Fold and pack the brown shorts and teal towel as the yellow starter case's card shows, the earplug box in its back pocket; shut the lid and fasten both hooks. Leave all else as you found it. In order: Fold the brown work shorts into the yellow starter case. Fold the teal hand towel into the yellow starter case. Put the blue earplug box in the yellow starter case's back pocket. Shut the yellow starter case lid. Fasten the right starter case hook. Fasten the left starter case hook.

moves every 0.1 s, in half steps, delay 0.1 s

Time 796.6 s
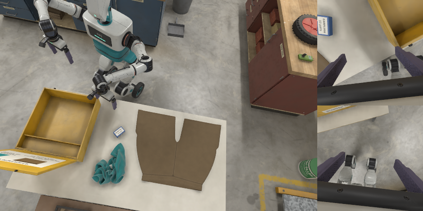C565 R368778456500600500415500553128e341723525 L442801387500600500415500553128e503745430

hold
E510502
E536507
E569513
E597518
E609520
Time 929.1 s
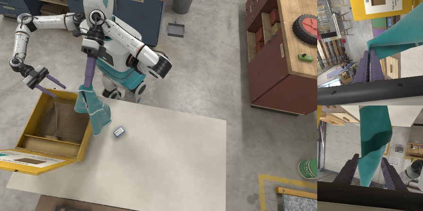C565 R389748376586518452549500587058e326735483 L443681348486550414508587549004e515670372

hold
hold
hold
hold
hold
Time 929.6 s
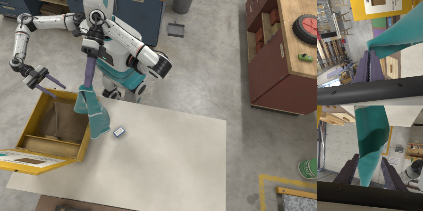C565 R389748376586518452549500587058e326735483 L443681348486550414508587549004e515670372

hold
hold
hold
hold
hold
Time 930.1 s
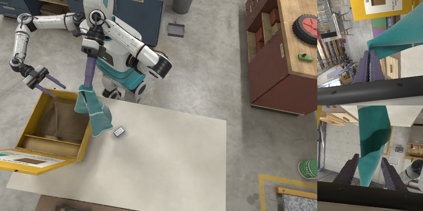C565 R389748376586518452549500587058e326735483 L443681348486550414508587549004e515670372

hold
hold
hold
hold
hold
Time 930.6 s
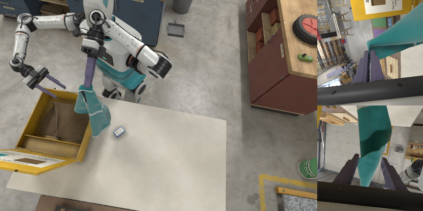C565 R389748376586518452549500587058e326735483 L443681348486550414508587549004e515670372

hold
hold
hold
hold
hold
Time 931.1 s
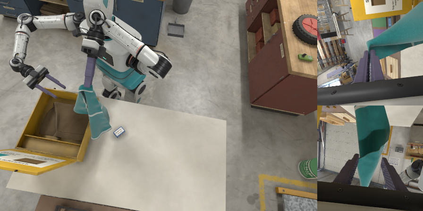C565 R389748376586518452549500587058e326735483 L443681348486550414508587549004e515670372

hold
hold
hold
hold
hold
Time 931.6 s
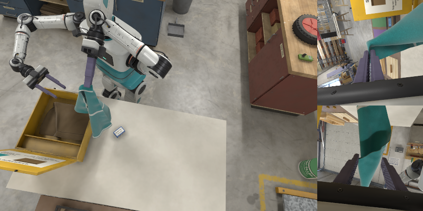C565 R389748376586518452549500587058e326735483 L443681348486550414508587549004e515670372

hold
hold
hold
hold
hold
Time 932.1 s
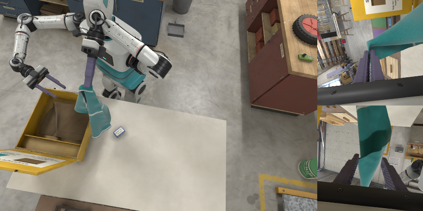C565 R389748376586518452549500587058e326735483 L443681348486550414508587549004e515670372

hold
hold
hold
hold
hold
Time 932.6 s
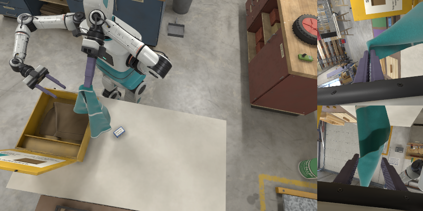C565 R389748376586518452549500587058e326735483 L443681348486550414508587549004e515670372

hold
hold
hold
hold
hold
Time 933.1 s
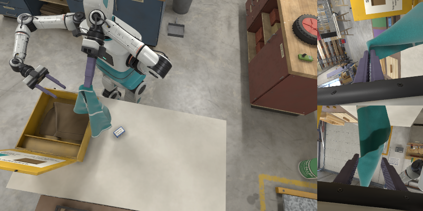C565 R389748376586518452549500587058e326735483 L443681348486550414508587549004e515670372

hold
hold
hold
hold
hold
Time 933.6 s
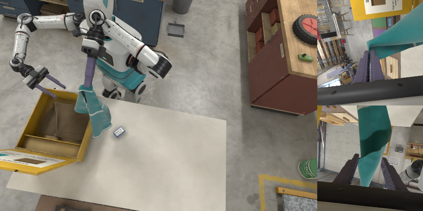C565 R389748376586518452549500587058e326735483 L443681348486550414508587549004e515670372

hold
hold
hold
hold
hold
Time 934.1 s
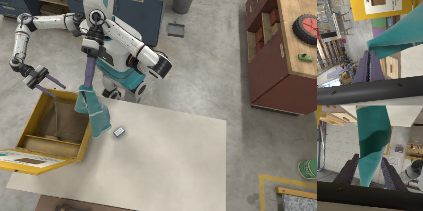C565 R389748376586518452549500587058e326735483 L443681348486550414508587549004e515670372

hold
hold
hold
hold
hold
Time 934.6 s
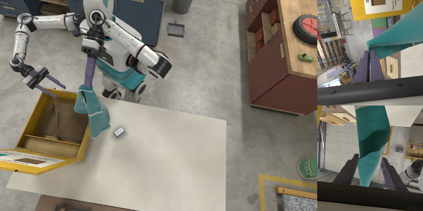C565 R389748376586518452549500587058e326735483 L443681348486550414508587549004e515670372

hold
hold
hold
hold
hold
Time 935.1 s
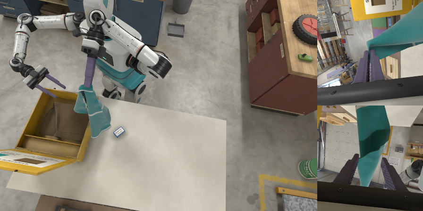C565 R389748376586518452549500587058e326735483 L443681348486550414508587549004e515670372

hold
hold
hold
hold
hold
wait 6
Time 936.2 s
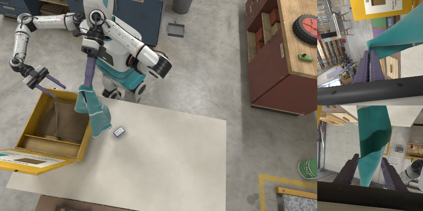C565 R389748376586518452549500587058e326735483 L443681348486550414508587549004e515670372

hold
hold
hold
hold
hold
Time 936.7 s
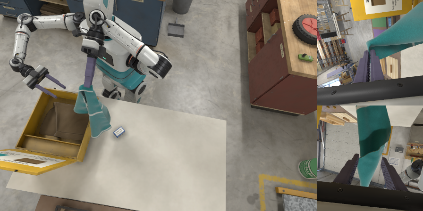C565 R389748376586518452549500587058e326735483 L443681348486550414508587549004e515670372

hold
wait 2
L500500500500504500500
L498500500500506500500
L498500500500508500500
L498498502500512498500
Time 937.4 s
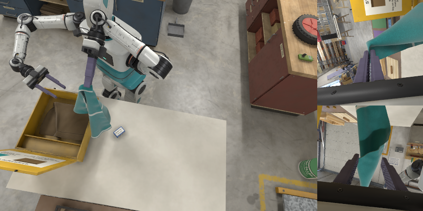C565 R389748376586518452549500587058e326735483 L442681348484550415509587549004e516671371

L498498502500516500500
L498500500500518500500
L498500500500518500500
L496498503500518500500
L496500503498518500500
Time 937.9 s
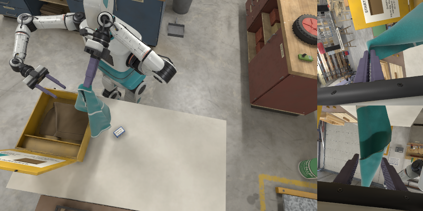C565 R389748376586518452549500587058e326735483 L442681348472550418516587547004e521675368

L496500501498516500500
L496500501500516500500
L496500503502518500500
L496498503500518500500
L498500502500518500500
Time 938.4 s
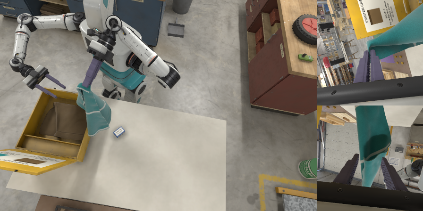C565 R389748376586518452549500587058e326735483 L441681349459550424524587544004e526680365

L498500502500518500500
L498500502500518500500
L496500503500518498500
L497500505500518498500
L496500503500518500500e520520497
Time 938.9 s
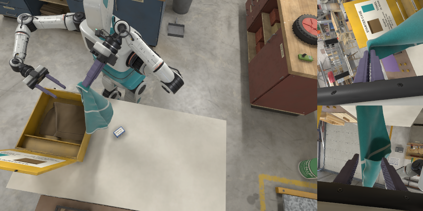C565 R389748376586518452549500587058e326735483 L440681350446550432531587539004e531686362

L498500502500518500500
L499500504500518500500
L499500504500518500500
L498498502500516500500
L498498502500516500500
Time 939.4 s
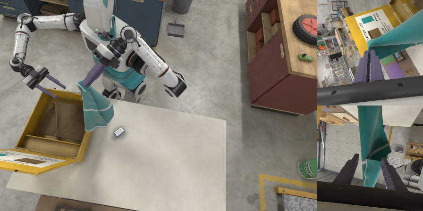C565 R389748376586518452549500587058e326735483 L439681351436550442538586533004e536692361

L499500504500518500500
L499500504498518500500
L499500504500518500500
L499500504500518500500
L499500504500518500500
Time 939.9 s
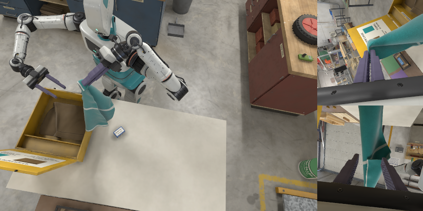C565 R389748376586518452549500587058e326735483 L439681351427550454543586527004e539697359

L499500504500518500500
L498500502500518500500
L499500504500518500500
L501500504500516500500
L501498504500516500500
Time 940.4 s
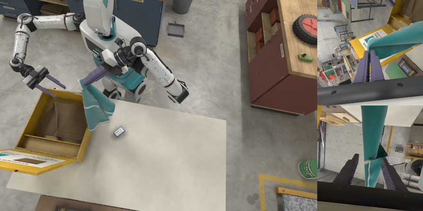C565 R389748376586518452549500587058e326735483 L439681353420551467547586519004e541702358

L499498504500518500500
L499500504500518500500
L501500504498518500500
L501500504498518500500e508510501
L501500504500518500500
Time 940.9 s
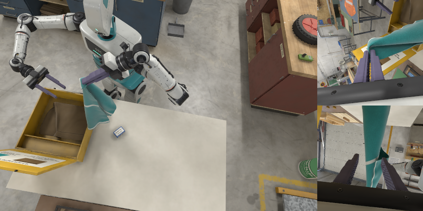C565 R389748376586518452549500587058e326735483 L438681354416550481549586511004e542705357

L501500506500516500500
L501500504500516500500
L501498504500518502500
L501498504500518502500
L501500504500518500500
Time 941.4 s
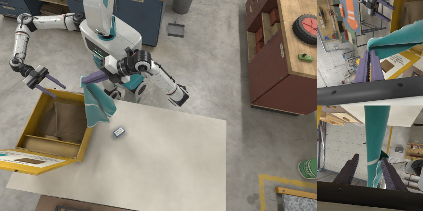C565 R389748376586518452549500587058e326735483 L439681355413550495550587503004e542707357

L501500504500518500500
L501500506500516500500
L503500506500516500500
L501500504500514498500
L500500502500510500500
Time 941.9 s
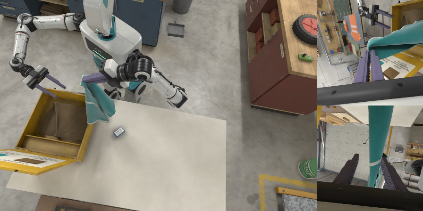C565 R389748376586518452549500587058e326735483 L439681356414550510549587495004e540708355

L500500502500506500500
hold
L500500500498502500500
hold
L500500500500500500500
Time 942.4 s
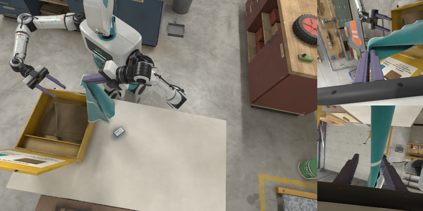C565 R389748376586518452549500587058e326735483 L439681356415550514549587492004e539708355

hold
hold
hold
hold
hold
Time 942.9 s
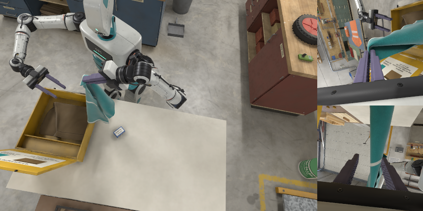C565 R389748376586518452549500587058e326735483 L439681356415550514549587492004e539708355

hold
hold
hold
hold
hold
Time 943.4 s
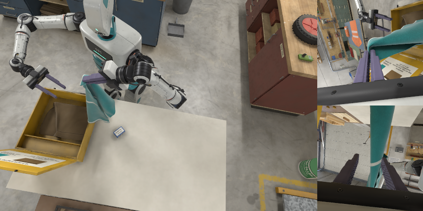C565 R389748376586518452549500587058e326735483 L439681356415550514549587492004e539708355

hold
hold
R508496499500498498474
R516490498500494498500
R524486497500490500500
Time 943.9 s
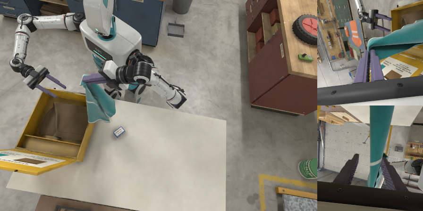C565 R390747376587517453548499588058e326735483 L439681356415550514549587492004e539708355

R532480496500486500500
R537478493500484500500
R542478494500482500500
R546480496498480500500
R546480494498480500500
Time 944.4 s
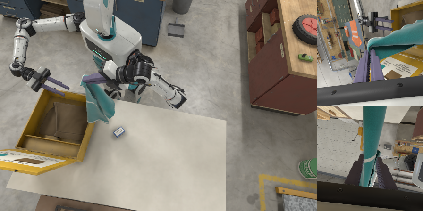C565 R400742374593517466534500594032e327733473 L439681356415550514549587492004e539708355

R546482494500480500500e515488447
R546484496502480498500e517488449
R546488498504482499500
R546490498510484499500
R548492497516486498500
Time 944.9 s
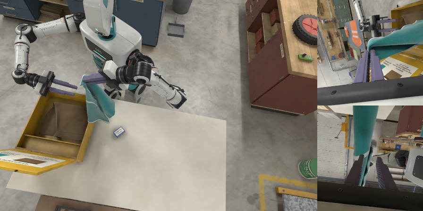C565 R413737373597517485516498599032e332730458 L439681356415550514549587492004e539708355

R548494497518488498500
R542494498516488500500
R536494499514490500500
R528496500512494498500
R520500499508496499500
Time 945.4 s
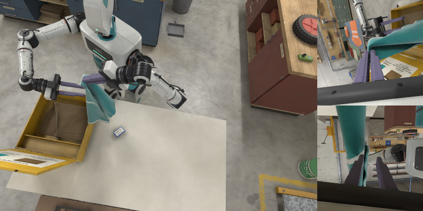C565 R425736373598517499504482598032e339728447 L439681356415550514549587492004e539708355

R510500501
hold
hold
hold
hold
hold
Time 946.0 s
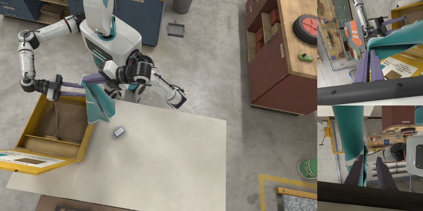C565 R427736373599517500503480598032e340728445 L439681356415550514549587492004e539708355

hold
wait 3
R502500500
R506502501
R510502501
R512502500
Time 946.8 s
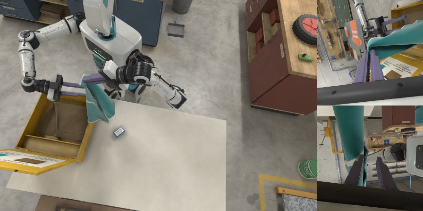C565 R428736373599517500503480598032e340728445 L439681356415550514549587492004e539708355

R516502502
R518502502
R518502502
R518502502500498500500
R518502502
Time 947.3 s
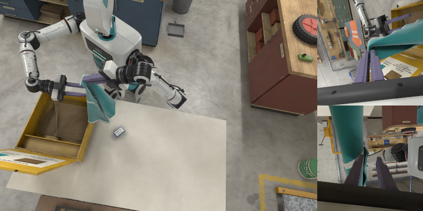C565 R432737373598517501503480598032e341729444 L439681356415550514549587492004e539708355

R516502500e505494493
R516502500
R518502498
R518502500
R518504500
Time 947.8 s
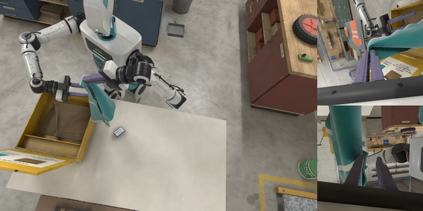C565 R437737373598517501502480598032e342728442 L439681356415550514549587492004e539709355

R518504498
R518504498
R516504498
R512502498
R510502499
